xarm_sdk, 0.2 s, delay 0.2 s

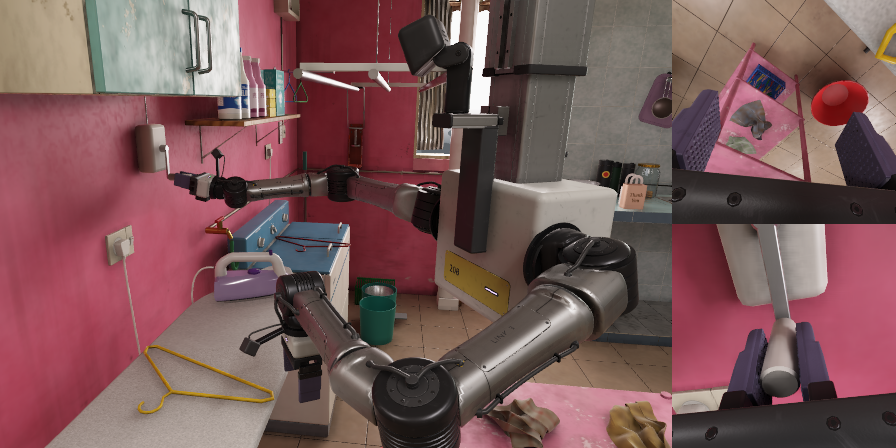R 617 -733 447, 87 -45 21, -46 -89 1, 22. L 448 -12 176, 0 0 -100, 0 -100 0, 94. Base. Camera 657 726 683, -34 -91 -26, -94 35 1
right.set_servo_cartesian([616.5, -733.4, 447.2, 3.6, -78.1, 148.9])
right.set_gripper_position(197)
left.set_servo_cartesian([448.3, -12.4, 176.3, -179.9, 0.0, 0.0])
left.set_gripper_position(850)
base.move(0.0, 0.0, 0.0)

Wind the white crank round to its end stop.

right.set_servo_cartesian([615.0, -738.0, 454.2, 0.1, -78.1, 152.3])
right.set_gripper_position(342)
left.set_servo_cartesian([448.2, -15.6, 176.2, -179.9, 0.0, 0.0])
left.set_gripper_position(488)
base.move(-0.1, -0.1, -0.1)
